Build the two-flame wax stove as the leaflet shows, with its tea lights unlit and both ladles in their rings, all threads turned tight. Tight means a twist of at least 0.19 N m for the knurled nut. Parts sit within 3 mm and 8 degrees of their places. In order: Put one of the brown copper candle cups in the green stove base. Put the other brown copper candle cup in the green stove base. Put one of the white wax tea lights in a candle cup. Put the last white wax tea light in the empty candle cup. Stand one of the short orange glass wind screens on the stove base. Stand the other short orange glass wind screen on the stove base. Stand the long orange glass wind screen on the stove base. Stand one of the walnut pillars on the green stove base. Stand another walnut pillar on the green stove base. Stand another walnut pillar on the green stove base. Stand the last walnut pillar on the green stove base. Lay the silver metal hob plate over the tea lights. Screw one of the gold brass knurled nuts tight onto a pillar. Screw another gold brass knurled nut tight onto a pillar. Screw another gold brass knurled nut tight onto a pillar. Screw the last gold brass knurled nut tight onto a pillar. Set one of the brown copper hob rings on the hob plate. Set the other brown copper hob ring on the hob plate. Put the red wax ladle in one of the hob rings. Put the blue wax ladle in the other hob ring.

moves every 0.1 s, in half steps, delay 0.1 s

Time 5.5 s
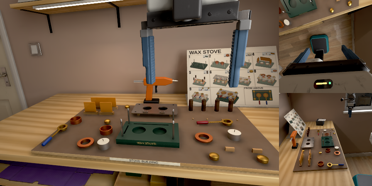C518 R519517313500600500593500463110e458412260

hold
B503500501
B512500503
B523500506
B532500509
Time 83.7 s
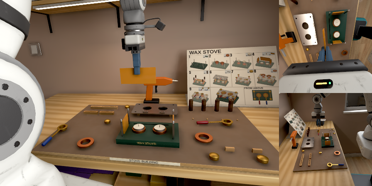C518 R501529394499600501482501402003e475420320

R528578472
R513596487
R506602496
R502598498
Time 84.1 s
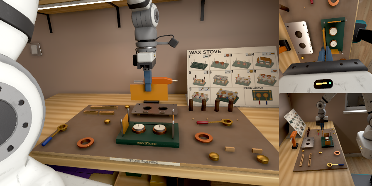C518 R507544388500600500481500402003e479423325

R500576498
R500552498
R500526500
hold
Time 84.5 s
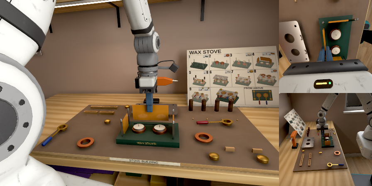C518 R507561388500600500481500402003e483430335

hold
hold
hold
R500500500
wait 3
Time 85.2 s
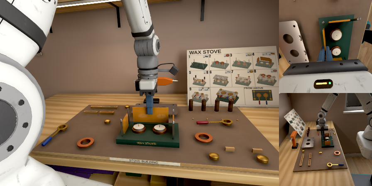C518 R507563388500600500481500402003e484430336

R500506498
R500512498
R500510498
R500506500
R500504498
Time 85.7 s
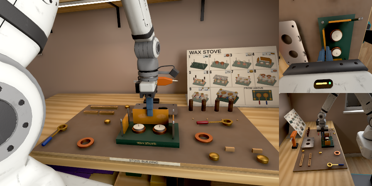C518 R507564388500600500481500402003e484431337

R500504500
R500508500
R500510500
R500510500
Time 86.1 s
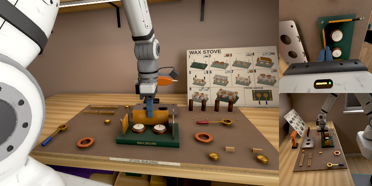C518 R507566388500600500481500402003e485432338

R500508500
hold
R500502500498500500500
hold
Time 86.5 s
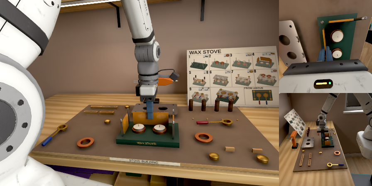C518 R507567388500600500481500402003e485433339

R500502500500500500500
R500504498502500500511
hold
hold
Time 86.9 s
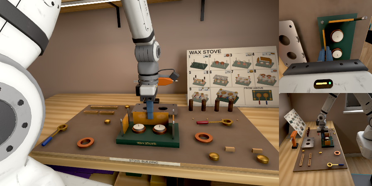C518 R507567388500600500481500402003e485432339

hold
R500496500
R500480500
R500462500
